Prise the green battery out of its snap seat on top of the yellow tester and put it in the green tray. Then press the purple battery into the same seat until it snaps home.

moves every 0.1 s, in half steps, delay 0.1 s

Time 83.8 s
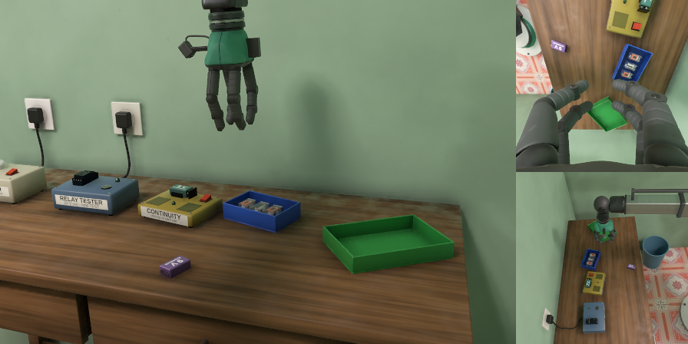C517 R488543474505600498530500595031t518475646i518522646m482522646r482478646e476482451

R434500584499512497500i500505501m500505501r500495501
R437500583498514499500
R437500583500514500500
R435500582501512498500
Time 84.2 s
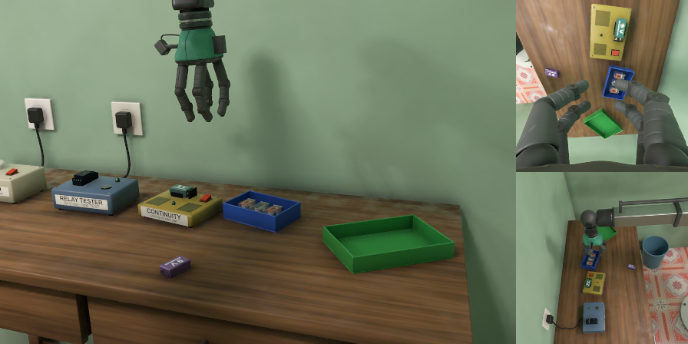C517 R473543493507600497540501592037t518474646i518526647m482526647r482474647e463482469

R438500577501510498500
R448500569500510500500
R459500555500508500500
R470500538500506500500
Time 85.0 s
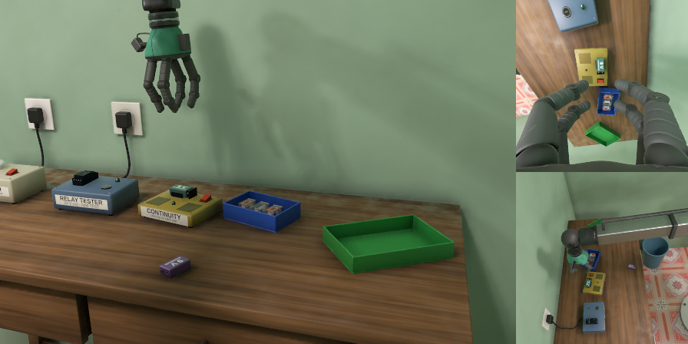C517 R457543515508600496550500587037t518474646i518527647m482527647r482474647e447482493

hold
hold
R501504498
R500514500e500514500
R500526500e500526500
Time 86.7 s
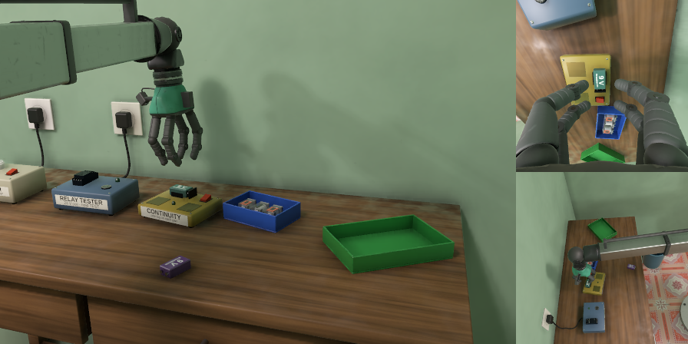C517 R457571515507600496550500587037t518474646i518527647m482527647r482474647e447510493

R500546500e499542502
R500532500e499532502
R500514500
hold
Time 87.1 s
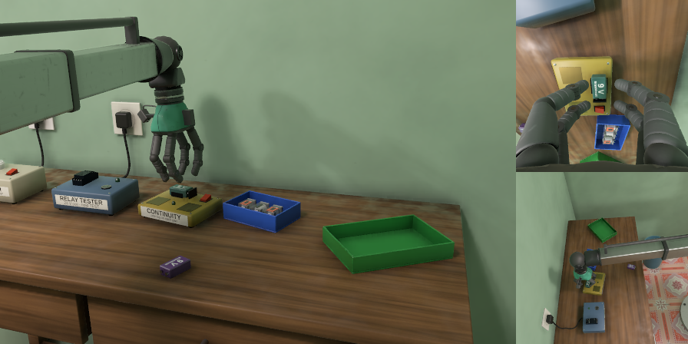C517 R457581515507600496550500587037t518474646i518527647m482527647r482474647e447519493

R500498500
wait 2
R499500494
R498500492500502500500
R500500493
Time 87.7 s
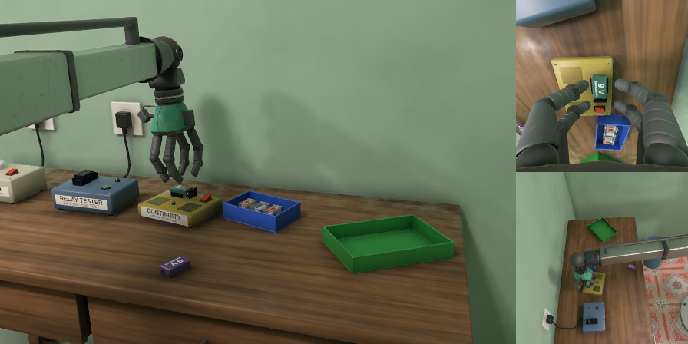C517 R457580514507600496550500587037t518474646i518527647m482527647r482474647e447519492

hold
hold
hold
R500504500
R500516500e500516500
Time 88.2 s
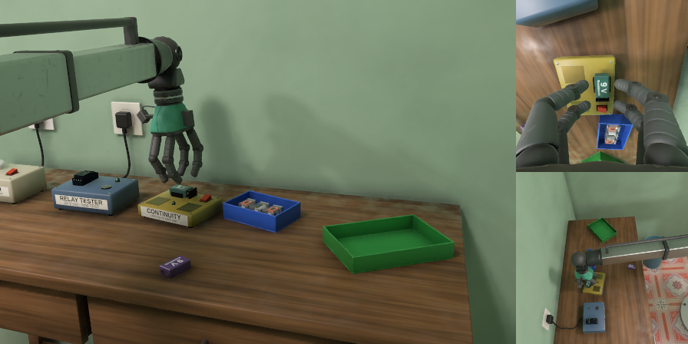C517 R457580513507600496550500586037t518474646i518527647m482527647r482474647e447519492

R500530500e500530500
R500536500e500536500
R500530500e500530500
R500514500
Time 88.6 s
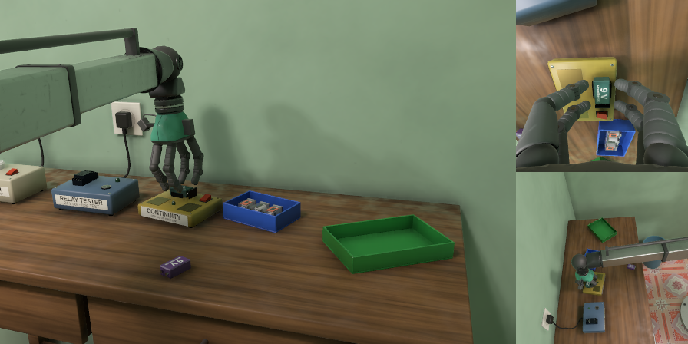C517 R457585513507600496550500586037t518474646i518527647m482527647r482474647e447525491

hold
hold
Rt500504500i500495500m500495500r500505500
hold
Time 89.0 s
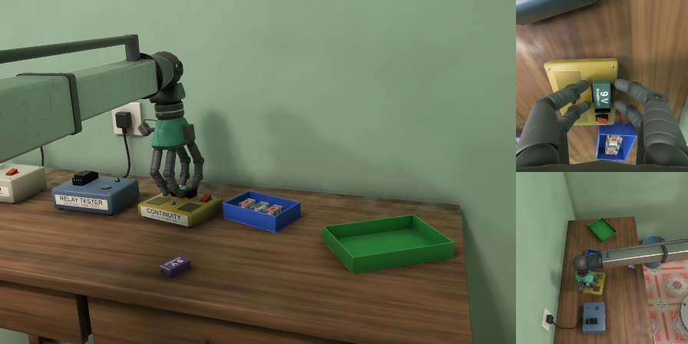C517 R457588513507600496550500586037t518474646i518527647m482527647r482474647e447526491

Rt500504500i500495500m500495500r500505500
Rt500504500i500495500m500495500r500505500
Rt500504500i500495500m500495500r500505500
Rt500504500i500495500m500495500r500505500
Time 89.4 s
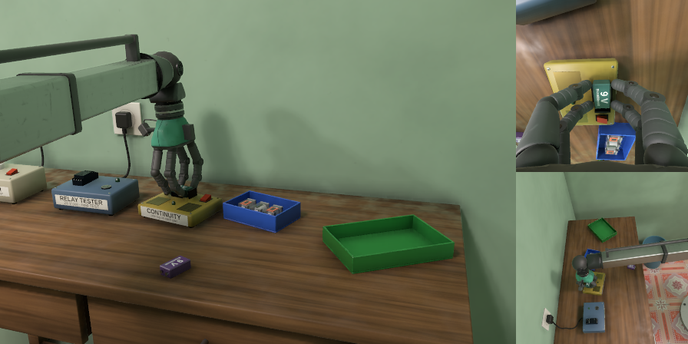C517 R457588513507600496550500586027t518479646i518521647m482521647r482479647e447526492

Rt500504499i500493498m500493498r500507498
Rt500513495i500480491m500479491r500520491
Rt500521490i500468483m500468483r500532483
Rt500523489i500466482m500466482r500534482
Rt500520491i500470485m500471485r500530485
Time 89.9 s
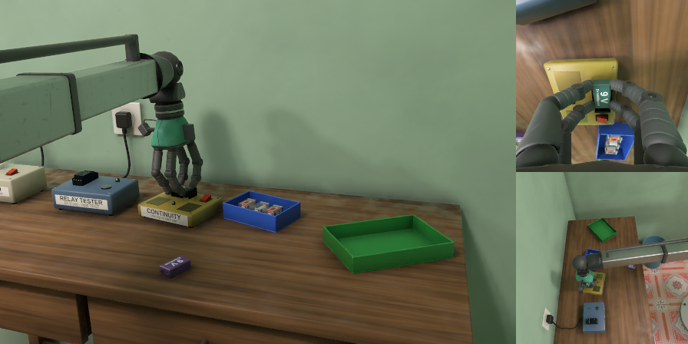C517 R457588513507600496550500586020t518482646i518518646m482518646r482482646e447526492

Rt500515494i500477490m500477490r500523490
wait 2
R500502500502500504500
R501502498505500508500
R503504499506500513500t500517492i500473487m500473487r500527487
R503504499508500517500t500520491i500470485m500470485r500529486
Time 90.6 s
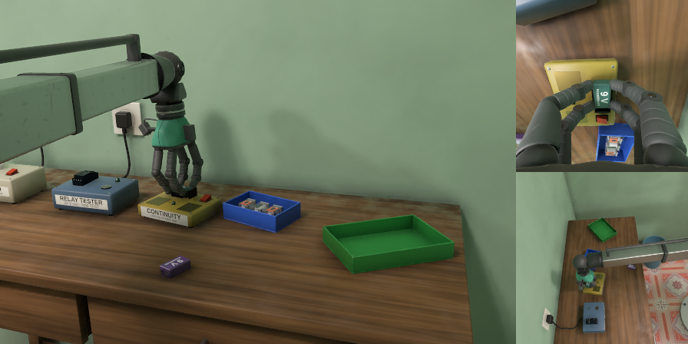C517 R457588513506600497550500586020t518482646i518518646m482518646r482482646e448526491

R504502498511500521500t500522490i500467482m500467483r500533483
R504502498512500522500
R503500499512500522500
R503498499511500521500
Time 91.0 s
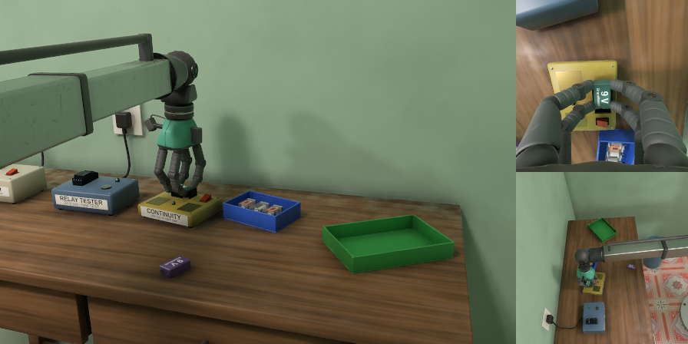C517 R457587513493600505550499586020t519483646i518518646m482519645r482483645e455526486

R503498499508500517500
R502496501506500513500
R500498500504500509500
hold
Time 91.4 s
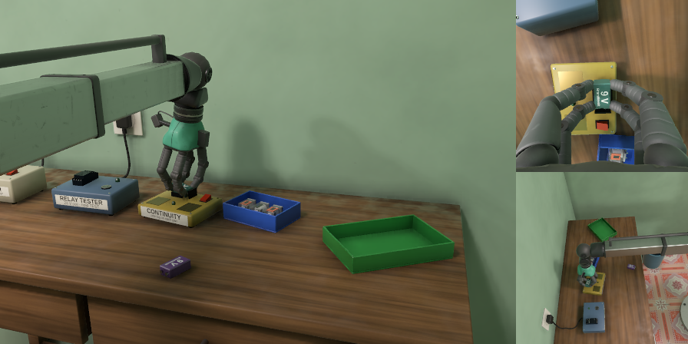C517 R458587513483598510550500586019t519482646i518518646m482518646r482483646e461526483

hold
hold
R502498501502500501500t500518492i500472487m500471487r500528486
Rt500515493i500475489m500475489r500525488
R499498502502500504500t499512495i500480492m500480492r500520492
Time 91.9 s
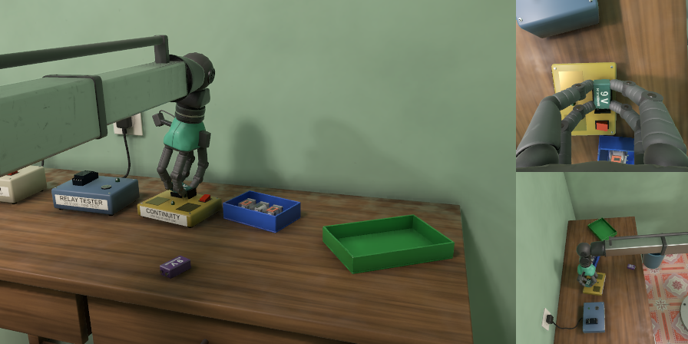C517 R458586513481597511550500586020t519482646i518518646m482518646r482482646e462526482

R499496502503500507500t499508497i500486495m500486495r500514495
R499496502505500508500t500507498i500487496m500487496
R499496502505500508500i500488496m500488496r500513495
Ri500489496
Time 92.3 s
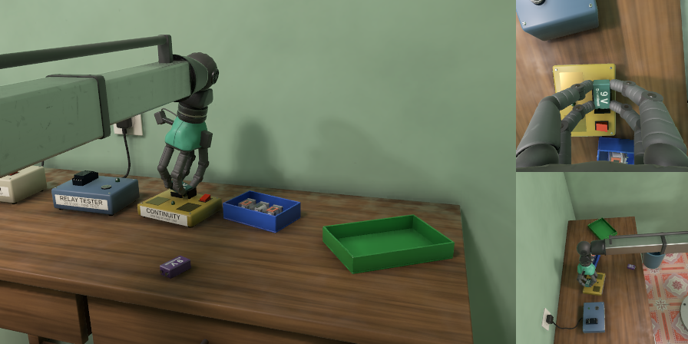C517 R457586513477596513550500586021t518481646i518518646m482518646r482482646e464526481

R500500500t500507498m500488496r500512496
R498500499m500489496
Ri500490497
hold
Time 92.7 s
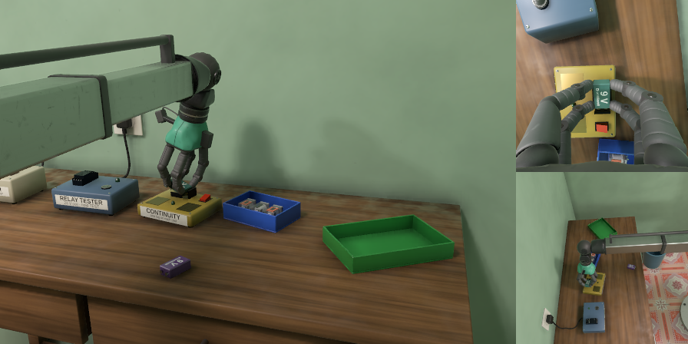C517 R457585513475596514550500586021t519481646i518518646m482518646r482481646e465526480

hold
R500496500
R500482500e503482499
R500466500e503468499
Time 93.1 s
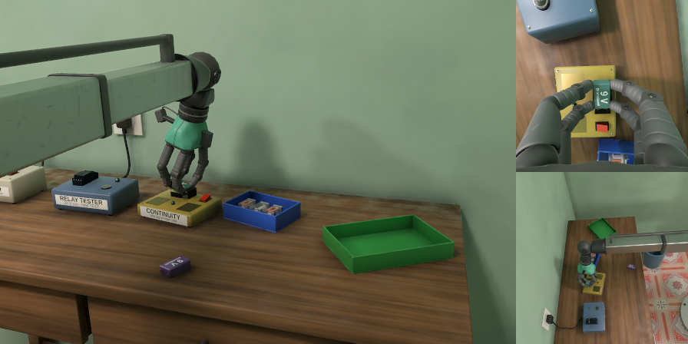C517 R457585513475596514550500586021t519481646i518519646m482519646r482481646e464526480

R500460500e503462499
R500466500e503468499
R500482500e503482499
hold
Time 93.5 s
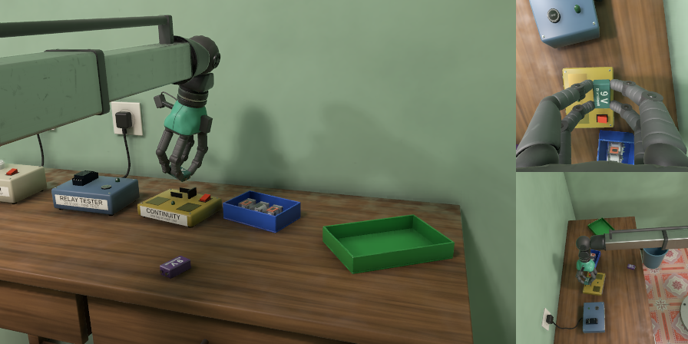C517 R457577513475596514550500586021t519481646i518519646m482519646r482481646e465519480

hold
R500500500
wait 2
R510500495500504500500t500508497i500488496m500487495r500514495
R523500486498508499500
